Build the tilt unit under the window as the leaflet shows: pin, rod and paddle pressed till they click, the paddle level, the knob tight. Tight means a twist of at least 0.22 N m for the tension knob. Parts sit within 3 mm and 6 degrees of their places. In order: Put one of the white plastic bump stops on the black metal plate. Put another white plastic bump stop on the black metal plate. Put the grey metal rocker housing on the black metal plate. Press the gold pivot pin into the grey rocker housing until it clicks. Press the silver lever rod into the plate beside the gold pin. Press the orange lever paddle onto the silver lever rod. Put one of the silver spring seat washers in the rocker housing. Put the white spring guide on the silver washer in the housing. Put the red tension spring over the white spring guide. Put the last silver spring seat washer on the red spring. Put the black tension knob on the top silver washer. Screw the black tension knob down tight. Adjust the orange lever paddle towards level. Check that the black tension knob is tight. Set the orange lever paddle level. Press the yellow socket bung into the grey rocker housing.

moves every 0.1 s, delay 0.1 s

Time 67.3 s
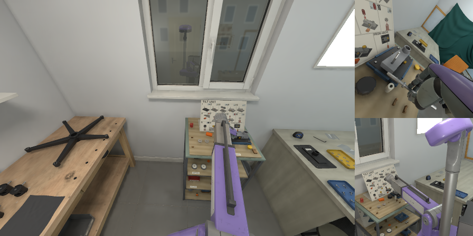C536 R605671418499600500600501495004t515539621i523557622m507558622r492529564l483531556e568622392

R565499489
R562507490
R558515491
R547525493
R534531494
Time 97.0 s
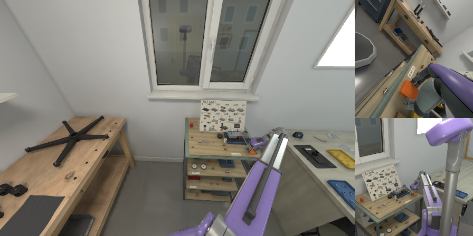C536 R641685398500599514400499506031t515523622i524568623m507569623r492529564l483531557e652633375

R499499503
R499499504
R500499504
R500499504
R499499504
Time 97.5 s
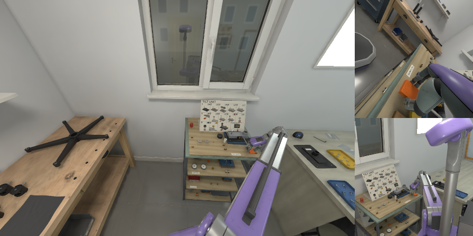C536 R642685399500599513400499506031t515523622i524568623m507569623r492529564l483531557e652633377

R499499503
R499499502
hold
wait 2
R499499502t503529490i498483496m499487495
R498499504500501500500t504531488i497482495m499485494
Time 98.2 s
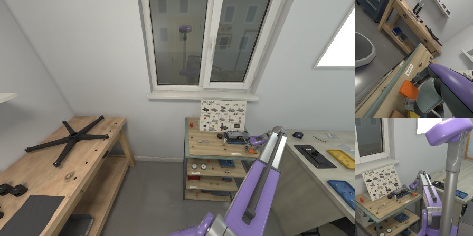C536 R641685401500599513400499506031t515523622i524568623m507569623r492529564l483531557e652633378

R497499506500502500500t504533487i497480495m499484493
R497499506500503500500m499484494
R498499506
R499499505
R499499504
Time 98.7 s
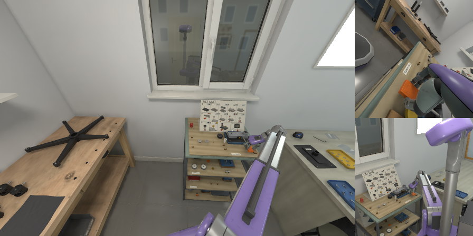C536 R641685403500599513400499509030t516523622i523568623m506568623r492529564l483531557e651633380

hold
hold
Rt502532487
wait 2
R500500501t501517495i499490498m500492497
R499500499t501500500i501500500m501500500r500500501
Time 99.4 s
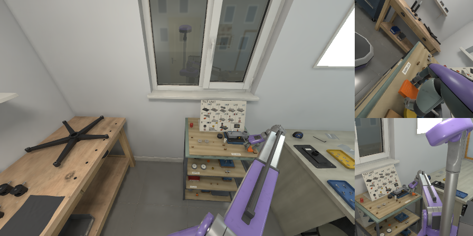C536 R641685404500599513400499509030t516523622i524568623m506568623r492529564l483531557e651633381

Rt500499500i500501500m500501500r500499500
Rr500500499
R500499500t500501500i499501500m499501500r500500499
R500498499t501500500i499501500m500501500
R500493499t500497500i500505500m500505500r500500501
R497487500t500494499i500509499m500508499r499501505l500500502
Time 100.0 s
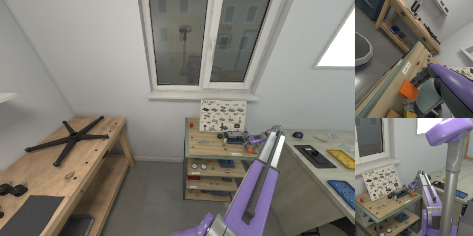C536 R641685404500599513400499509035t516520623i523570624m506571623r492528565l483531557e651633380

R488481503500503500500t499495499l499500509
R475480507499507500500t499498500m500504500r499501504l499500506
R458483511498513500500t499501500i500501500r500502508l500501509
R445488515498518500500l500501506
R436492518498521500500r500502506l500501506
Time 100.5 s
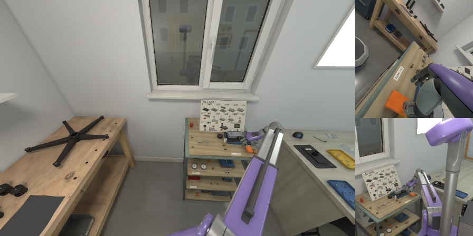C536 R632678406501599512402499518048t515515622i523579623m506578623r492530572l482531564e643627380

R433495519498524501500
R433498519498526501500l500501502
R434500519498527502500l500501502
R433501519498527502500
R434502519498527502500
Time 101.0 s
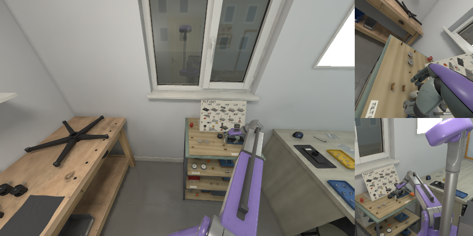C536 R602676415504600506416500555047t515517622i523578623m506578623r492532578l482532570e611625379

R434503519499527502500
R435504518499527502500
R435507518499525503500
R436509518500523503500
R442513517500520502500
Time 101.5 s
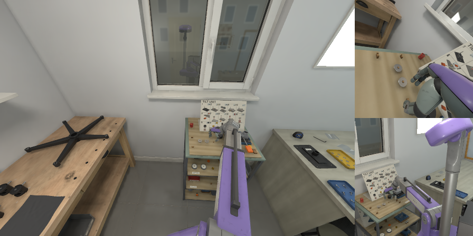C536 R570678424502600500448501585047t515517622i523578623m506578623r492532578l482532571e578627378

R451515514500516501500
R467517509500511501500
R480516505501507501500
R492511502
hold
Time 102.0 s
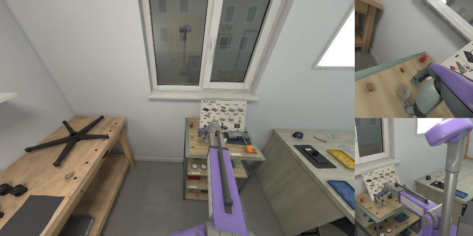C536 R550685430500600499470501595047t515517622i523578623m506578623r492532578l482532571e558633380

R500500500500500500500
R500499499
hold
R501501499
R501506499t500505499i500497500m500497499r500499499l501500499
R501510500t500501500i500499500m500499500l501500500
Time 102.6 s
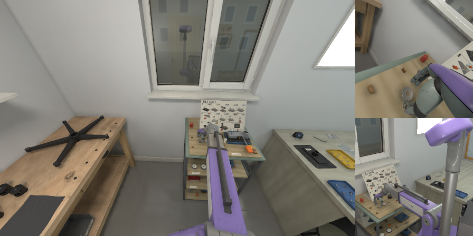C536 R549687430500600500471500596047t515517622i523578623m506578623r492532578l482532571e557634380

R500511500t500503500i500498500m500498500
R500509500500501500500t500499500i500501500m500500501l500500501
R500507499t500499500
R501504499
hold
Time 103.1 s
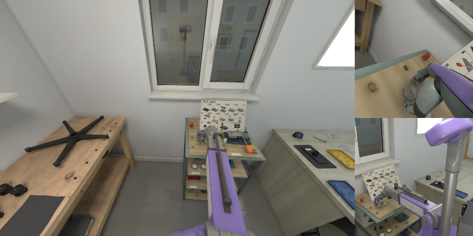C536 R549691430500600499472500596044t515518622i523577623m506577623r492531578l482532570e557638380

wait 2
R500500499t500503500i500497500m500495499
Rt500504500i500495500m500494499
Rt500504500m500494499
Rt500504500i500495500m500495500
Rt500503500i500495500m500496500
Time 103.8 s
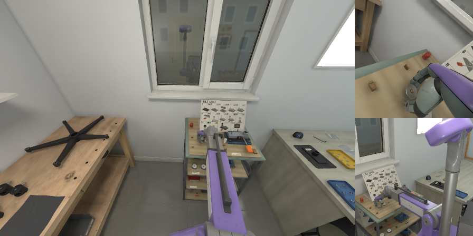C536 R549692430500600500472500596036t515521622i523573623m506572622r492531578l482532570e557639380

Rt500503500i500495500m500496500
Rt500499500i500495500m500501500
Rt500501500i500499500m500499500
Rt500506499i500498500m500497499r500500499l501500499
Rt501509498i499496499m500495499r500499496l501499496
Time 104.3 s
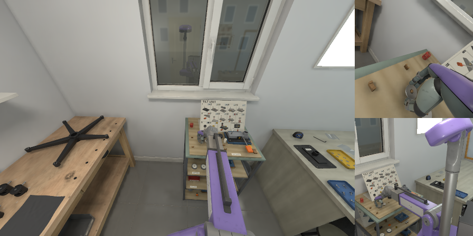C536 R549692430500600500472500596032t515522622i524568623m506570623r492531578l482532570e557639380

Rt501507498m500496499l502499496
Rt501507498m500495499r500499496l502499496
Rr500499496l502500496
R500497499i500496499r500499496l501499496
R500494499r500499496l501499496
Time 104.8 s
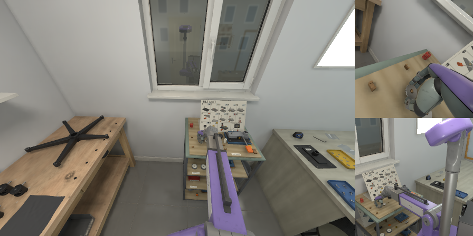C536 R549692430500600500472500596030t515524621i523568623m506569623r492530573l483531564e557639380

R507488500r500499496l501500497
R518481502r500499496l501500497
R534475505
R548471508t500508499r500500496l500500498
R560468509
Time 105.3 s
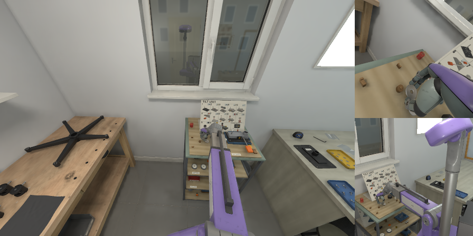C536 R558684432500600500472500596030t515524621i524568623m506568623r492528568l484530559e562633381

R565468510m500496498r500500497l500501499
R566469510t500510498i499496500m500495498r500500497
R566470510t501511497i499495499
R566472510m500494498r500500497
R566473510t501511497
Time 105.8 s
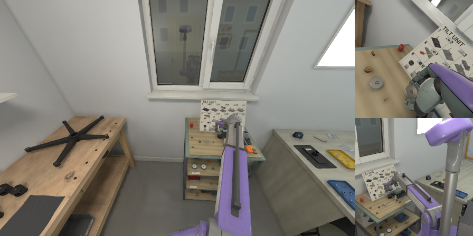C536 R588670437500600500471500596029t515524622i524568623m506568623r492528565l483531557e587621387

R565477510
R562483509
R550494507
R533504504
R516508502
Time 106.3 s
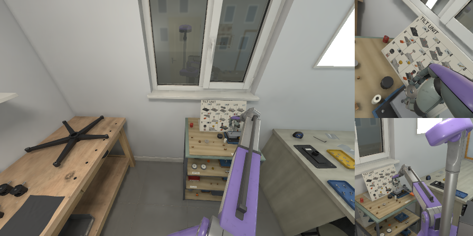C536 R616662441499600499471500596029t515524622i524568623m507568623r492528565l483531557e614613394

R506506500
hold
hold
hold
hold
R499498500501500498500
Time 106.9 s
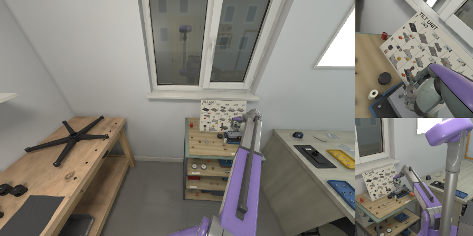C536 R619665442500600500472500596029t515524622i524568623m507568623r492528565l483531557e618616395

R499499501501500497500
hold
R499501500501500499500
R499502499
R499503499
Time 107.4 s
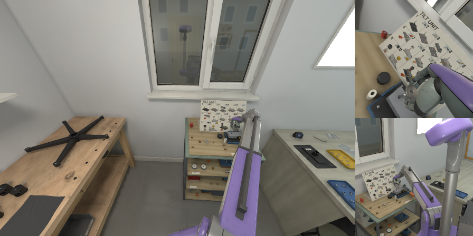C536 R619665442503600501472500596029t515524622i524568623m507568623r492528565l483531557e616616395

R500503499
R500503500
R500503499
R500503499
hold
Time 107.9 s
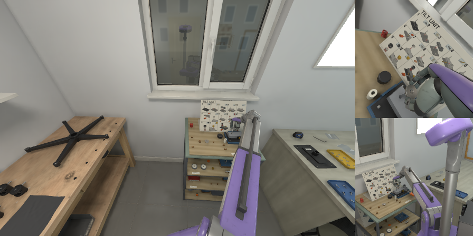C536 R619667442503600501472500596029t515524622i524568623m507568623r492528565l483531557e616618394

hold
hold
R499509499
R499519500
R500526500
R500525499
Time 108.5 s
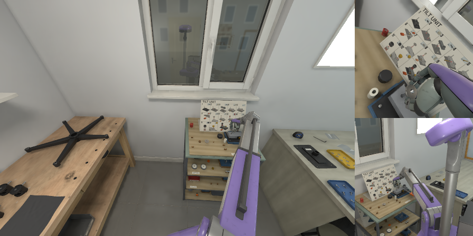C536 R619671442503600501472500596029t515524622i524568623m507568623r492528565l483531557e616621394

R500519499
R499512499
R499504500
R499501499
hold
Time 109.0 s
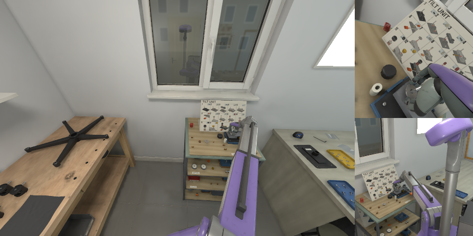C536 R619679442503600501472500596029t515524622i524568623m507568623r492528565l483531557e616628394

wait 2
Rt501506499i500498500m500497499r500500499l501500500
Rt500499500i500499500m500499500r500499500l501500500
R500500499i500501500m500501500r499500500l500500501
Rr499500500l500500501
Rt500500499i500502500m500501500r500501500
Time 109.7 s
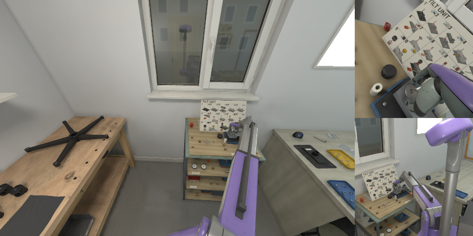C536 R619680442503600501472500596032t515522622i524568623m507569623r492528565l484531557e616629394

Rt500499500m500502500
Rt500495500i500505500m500506500
Rt500496500i500506500m500508500r499501506l499501504
Rt500497500m500508500r499501507l499500506
Ri500504500m500503500r499501505l499501510
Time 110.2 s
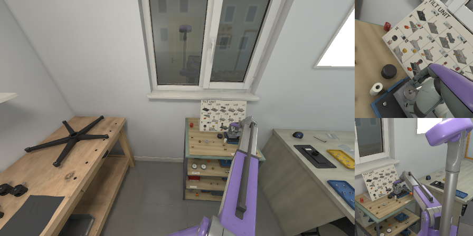C536 R619680442503600501472500596040t515519622i524573623m507575623r492529566l483531558e616629394

Rr500502507l500501509
Rr500501503l501500506
Rm500499500r500501503l500501504
Rr500501502
Rl500501502
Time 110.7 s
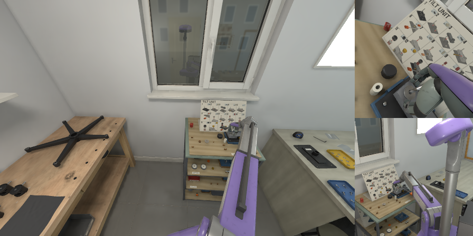C536 R619680442503600501472500596045t515518622i524577623m507578623r492531576l482531568e616629394

hold
R500496500
R500490500
R498482498
R494475494
R486473488
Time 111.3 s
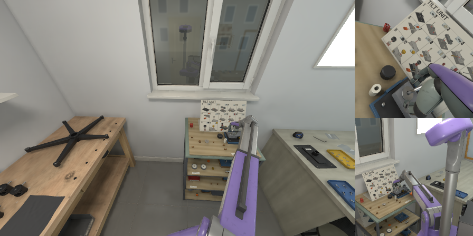C536 R619677442503600501472500596044t515518622i524577623m507577623r492532578l482532570e616626394

R476477481500499501500
R471487477
R471500477499499501500
R476514481
R483526487499500502500
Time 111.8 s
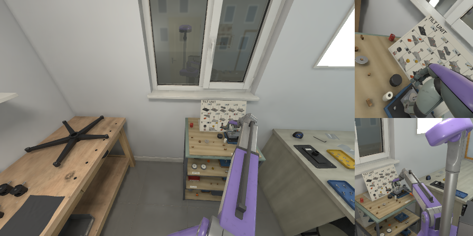C536 R609669434502600501471499596044t515518622i524577623m507577623r492532578l482532570e607620386

R490530492
R495527496
R498518498500499500500
hold
hold
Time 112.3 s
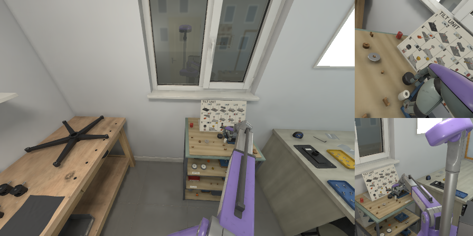C536 R604681430500600500470500596044t515518622i524577623m507577623r492532578l482532570e603630383

R500499499
hold
R500500499t500501500i500498500m500498500
R500506499t500505500i500495500m500495500
R500512499500500501500
R499514499i500496500m500496500
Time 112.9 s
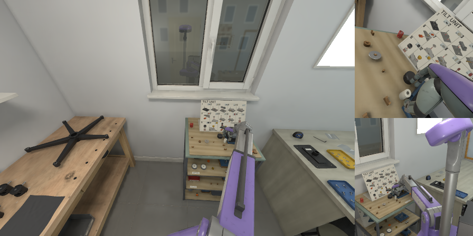C536 R604683430500600500470500595039t515520622i524574623m507574623r492532578l482532570e603631383

R500513499t500502500i500499500
R500510499t501514496i499494499m499493498r500499497l501500498
R500507500t500501500i500499500m500499500r500499500l500500501
Rt501507499i499497500m500496499r500499499l501500500
Rt500494502i500502501m500503501r499500501l500500502
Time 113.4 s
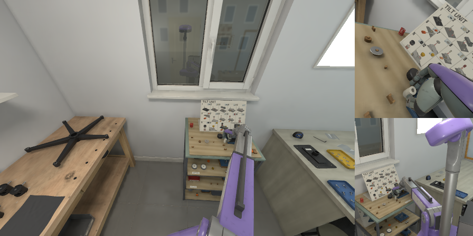C536 R604688430500600500470500595025t515528620i523569622m506568622r492531577l482532569e604636383

R500500499t500496501
Rm500503501
hold
hold
Rt500502500i500496500m500498500
Rt500505500i500493500m500495500
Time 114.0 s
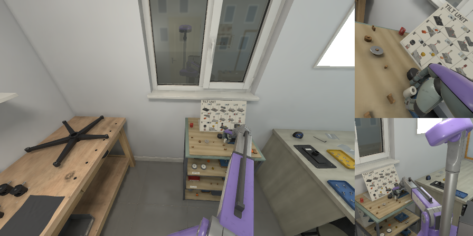C536 R604689430500600500470500595032t515524622i523571623m506571623r491531578l481532570e604636383

Ri500492499m500495500
Rt500504500i500492499m500495500
Rt500504500i500494499m500495500
Ri500497500m500495500
Rt500499500i500502500m500495500
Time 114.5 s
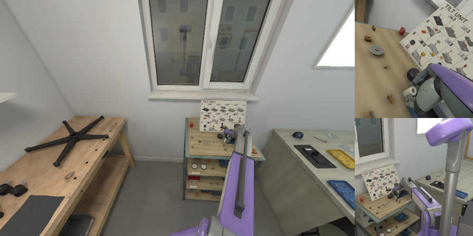C536 R604689430500600500470500595018t515529622i524561623m506563623r491531578l481532570e604636383

Rm500495500
Rt500502500i500499500m500499500
Rt500508498i500495499m500498498r500500498l501500499
Rt501511497i499494499m500497498r501499496l502499496
Rt500507498
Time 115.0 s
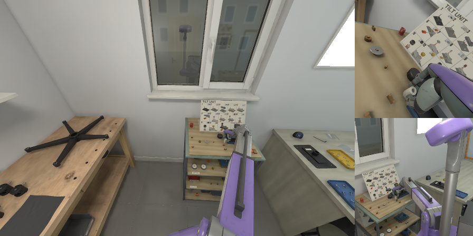C536 R604689430500600500470500595015t515530622i524560622m506561623r491531578l482532570e604636383

R500497499500501500500t501507498r500499496l502499496
R500487500t501509497i499495499m500495498r500499496l502500496
R502473501500502500500t501510497r500499496l501500496
R507456505500504500500r500499496l501499496
R513444509500507500500r500499496l501499496
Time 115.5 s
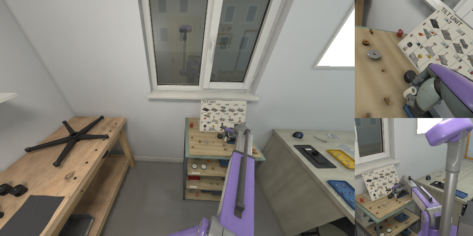C536 R604682431500600500472500596014t515531622i523560622m507560622r492530572l483531563e604633383

R521440516500509500500t501511497m499495498r500499496
R527442520500509500500i500495499r500499496
R529455521500507500500t501513495i499494498m499494497r500499496l500501498
R526470518500506500500t501514495i499493498m500493497r500500496
R518491513t501515495i499492498m500492497
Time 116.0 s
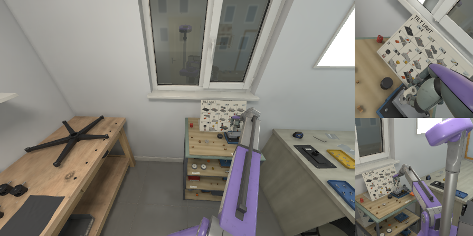C536 R616657439499600500484500599013t515532622i524560622m506560622r492528567l484530558e610611389

R510506507500502499500r500500497l500501499
R503509503r500500497
R500505500501501500500
hold
hold
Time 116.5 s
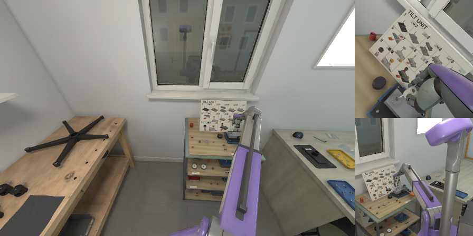C536 R619658442499600500487500599013t515531622i524559622m506559622r492528564l483531556e614610393

R500499499
hold
R500499500499500501500
R500500500499500502500
R500502500
R500503500
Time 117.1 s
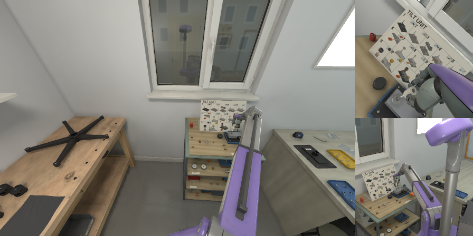C536 R619659442498600499488500599013t515531622i524559622m506559622r492528564l483531556e615611394

R500504500
R500504499
R500504499
R499503499
hold
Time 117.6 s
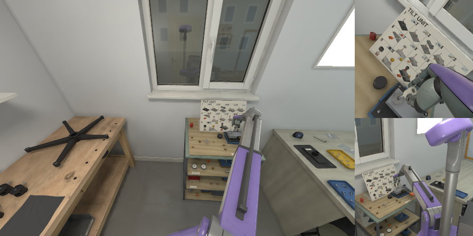C536 R619661442498600500488500599013t515531622i524559622m506559622r492528564l483531556e615613394

hold
Rt502516495i498493498m500493498
hold
R500500499
R500505499
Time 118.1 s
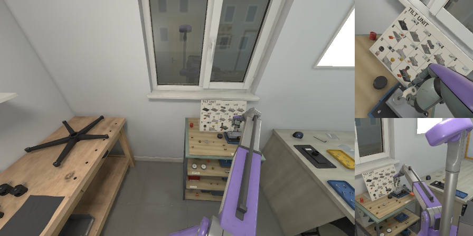C536 R619662442498600500488500599013t515532622i524559622m507560623r492528564l483531556e615613394

R500511499
R500518499
R500523499
R500523499
R499518499
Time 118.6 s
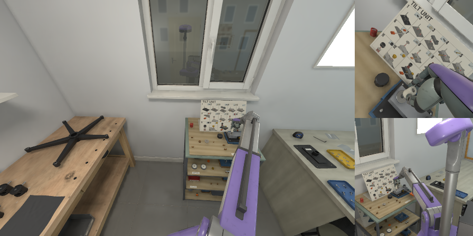C536 R619669442498600500488500599013t516532622i524560622m507560623r492528564l483531556e615619394

R499512499
R500506499
R500502499
hold
hold
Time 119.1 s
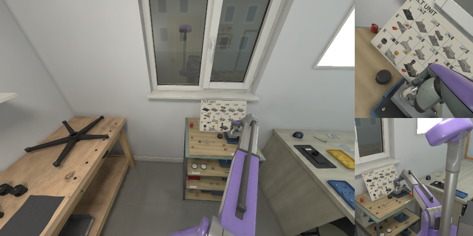C536 R619674442498600500488500599013t516532622i524560622m507560623r492528564l483531556e615624393

hold
Rt501508498i499496499m500496498r500500499
R500500499t501500500i500501500m500499500r500500499
Rt500499500m500501500r499500500
Rr499500500
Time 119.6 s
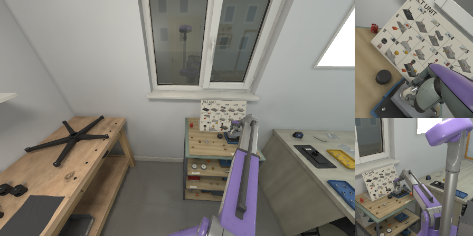C536 R619674442498600500488500599015t516530622i524561622m507560623r492528564l483531556e615624393

R499500500t499500499i500501500m500502499r500500499
Rt500499500m500502500r501500500
Rt500496500i500505501m500506500l500500501
R500499499t500492500i500508501m500509500r499501505l500500502
Rt499491500i500511501m500511500r499501505l500500505
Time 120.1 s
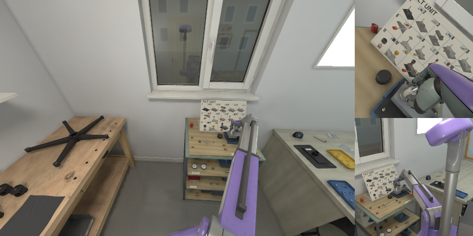C536 R619674442498600500488500599022t516528622i524564623m507565623r493528565l483531557e615624394

Rt499492500i500510500m500510500l499500507
Rt500496500i500507500r500502508l499501510
Rt500498500i500504499
Rr499502507l500501504
Rr499501503l500501502
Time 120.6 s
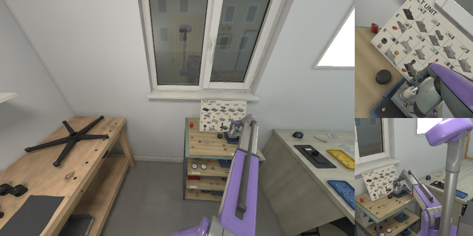C536 R619674442498600500488500599042t515519622i524576623m507576623r492531575l482532567e615624394

Rl500500503
hold
Rl500500501
Rl501500501
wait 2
R499494499
R499485499
R492478503
R479476510
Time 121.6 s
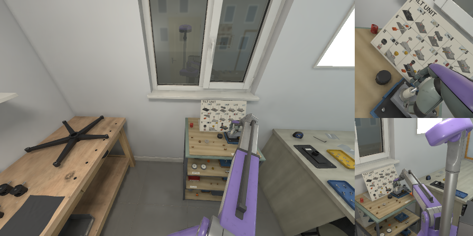C536 R619672442498600499488500599043t515519622i524576623m507576623r491532578l482532570e615623393

R463478517
R450480522
R443481526500500499500
R442482527
R441483527
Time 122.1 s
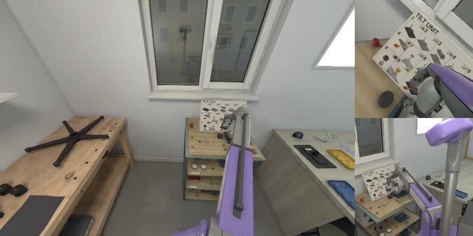C536 R602662450498600499488501599043t515519622i524576623m507576623r491532578l482532570e599614401

R441483527
R441485527
R442487527
R441490527
R440494527501500499500
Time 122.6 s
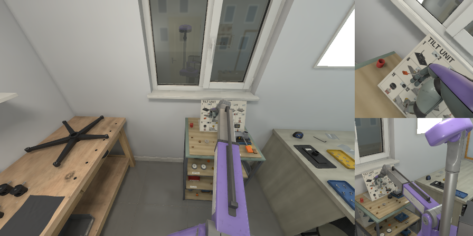C537 R574656462499600499487501599043t515519622i524576623m507576623r491532578l482532570e576608411

R441501526
R444509525
R450521523
R457534520
R468544514
